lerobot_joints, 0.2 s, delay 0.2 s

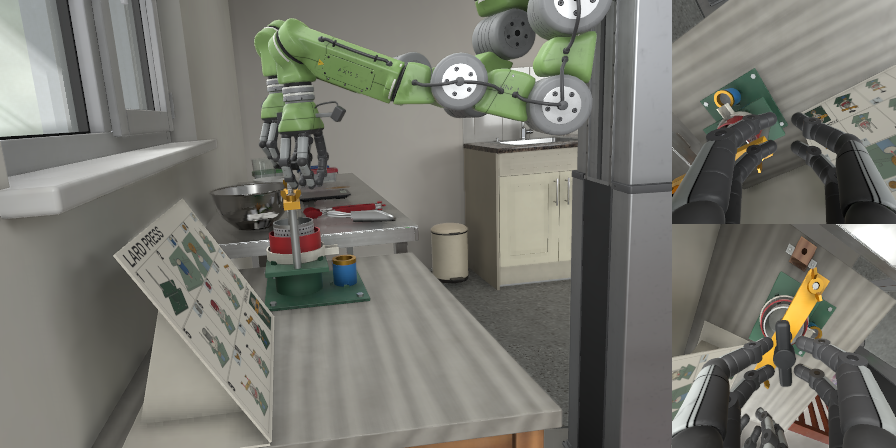R joints -19 36 61 15 121 147 -78, 610 -12 307, 0 0 -100, -78 -62 0, 24, tips 18 -19 147, 18 21 146, -18 19 147, -18 -20 146. L joints -7 7 89 18 117 152 12, 555 139 279, -1 0 -100, 37 93 0, 15, tips 19 15 147, 18 -16 146, -18 -16 146, -18 16 146. Torso joints 749. Base. Camera 445 1137 399, 6 -98 -21, -100 -4 -7
{"right_j1.pos": -19.4, "right_j2.pos": 36.4, "right_j3.pos": 61.3, "right_j4.pos": 14.6, "right_j5.pos": 120.9, "right_j6.pos": 146.6, "right_j7.pos": -78.2, "right_grip.pos": 19, "right_thumb_x.pos": 18.1, "right_thumb_y.pos": -19.1, "right_thumb_z.pos": 146.8, "right_index_x.pos": 18.4, "right_index_y.pos": 21.0, "right_index_z.pos": 146.4, "right_middle_x.pos": -18.4, "right_middle_y.pos": 19.3, "right_middle_z.pos": 146.7, "right_ring_x.pos": -18.4, "right_ring_y.pos": -19.6, "right_ring_z.pos": 146.5, "left_j1.pos": -7.0, "left_j2.pos": 6.6, "left_j3.pos": 89.2, "left_j4.pos": 18.3, "left_j5.pos": 116.8, "left_j6.pos": 151.8, "left_j7.pos": 12.0, "left_grip.pos": 12, "left_thumb_x.pos": 18.7, "left_thumb_y.pos": 15.4, "left_thumb_z.pos": 146.6, "left_index_x.pos": 18.4, "left_index_y.pos": -16.1, "left_index_z.pos": 146.4, "left_middle_x.pos": -18.4, "left_middle_y.pos": -15.7, "left_middle_z.pos": 146.5, "left_ring_x.pos": -18.4, "left_ring_y.pos": 16.4, "left_ring_z.pos": 146.4, "t1.pos": 748.8, "forward.pos": 0.0, "left.pos": 0.0, "turn_left.pos": 0.0}

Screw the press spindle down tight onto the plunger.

{"right_j1.pos": -19.4, "right_j2.pos": 36.2, "right_j3.pos": 60.9, "right_j4.pos": 14.9, "right_j5.pos": 121.2, "right_j6.pos": 146.2, "right_j7.pos": -77.9, "right_grip.pos": 8, "right_thumb_x.pos": 18.1, "right_thumb_y.pos": -10.7, "right_thumb_z.pos": 146.8, "right_index_x.pos": 18.4, "right_index_y.pos": 14.4, "right_index_z.pos": 146.4, "right_middle_x.pos": -18.4, "right_middle_y.pos": 15.3, "right_middle_z.pos": 147.0, "right_ring_x.pos": -18.4, "right_ring_y.pos": -11.7, "right_ring_z.pos": 146.7, "left_j1.pos": -7.0, "left_j2.pos": 6.6, "left_j3.pos": 89.1, "left_j4.pos": 18.3, "left_j5.pos": 116.8, "left_j6.pos": 151.8, "left_j7.pos": 12.0, "left_grip.pos": 12, "left_thumb_x.pos": 18.7, "left_thumb_y.pos": 15.2, "left_thumb_z.pos": 146.2, "left_index_x.pos": 18.4, "left_index_y.pos": -16.5, "left_index_z.pos": 146.6, "left_middle_x.pos": -18.4, "left_middle_y.pos": -15.0, "left_middle_z.pos": 146.6, "left_ring_x.pos": -18.4, "left_ring_y.pos": 16.8, "left_ring_z.pos": 146.6, "t1.pos": 748.9, "forward.pos": 0.2, "left.pos": 0.1, "turn_left.pos": 0.0}
